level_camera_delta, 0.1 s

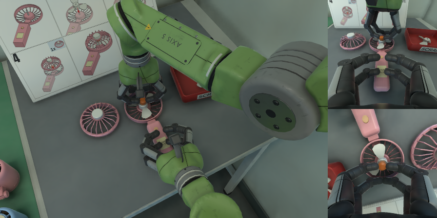R -62 577 403, 0 100 0, -99 0 -12, 12, tips 19 -14 130, 18 14 130, -18 6 131, -18 -6 130. L -11 560 280, -35 44 83, 92 0 40, 8, tips 18 12 131, 18 -12 131, -18 -12 131, -18 12 131. Base. Camera 604, -1 85 53, 100 1 0

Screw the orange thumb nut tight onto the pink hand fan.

R509501499500563500488t500509495i500487493m500487492r500513492 L498511498500499500501t500500500i500500500m500503500r500508505 B500500500
